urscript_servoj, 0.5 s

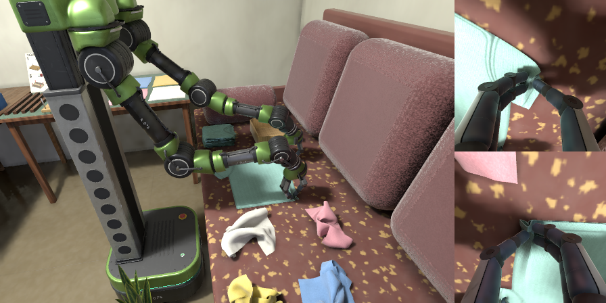R joints 8 19 81 12 -62 161, 650 -278 718, 1 0 -100, -99 -16 -1, 4, tips 0 -10 146, 12 11 146, -12 11 146. L joints -25 46 37 -23 -47 -143, 722 -46 718, 0 0 -100, 100 2 0, 7, tips 0 12 145, 12 -12 146, -12 -12 146. Torso joints 519. Base. Camera 322 -1043 1454, 9 83 -55, 99 -14 -5
servoj([0.1350, 0.3323, 1.4163, 0.2118, -1.0740, 2.8143]) # right
rq_move(246) # right
set_thumb([0.000, -0.010, 0.146]) # right
set_index([0.012, 0.011, 0.146]) # right
set_middle([-0.012, 0.011, 0.146]) # right
servoj([-0.4389, 0.7956, 0.6408, -0.3982, -0.8259, -2.5039]) # left
rq_move(240) # left
set_thumb([0.000, 0.012, 0.145]) # left
set_index([0.012, -0.012, 0.146]) # left
set_middle([-0.012, -0.012, 0.146]) # left
set_torso([0.519])
set_base([0.000, 0.000, 0.0000])

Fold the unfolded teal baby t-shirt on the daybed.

servoj([0.1371, 0.3253, 1.4196, 0.2137, -1.0726, 2.8122]) # right
rq_move(255) # right
set_thumb([0.000, -0.007, 0.145]) # right
set_index([0.012, 0.002, 0.147]) # right
set_middle([-0.012, 0.003, 0.147]) # right
servoj([-0.4416, 0.7833, 0.6542, -0.3957, -0.8340, -2.5051]) # left
rq_move(255) # left
set_thumb([0.000, 0.004, 0.145]) # left
set_index([0.012, -0.004, 0.146]) # left
set_middle([-0.012, -0.002, 0.146]) # left
set_base([0.000, 0.000, 0.0001])
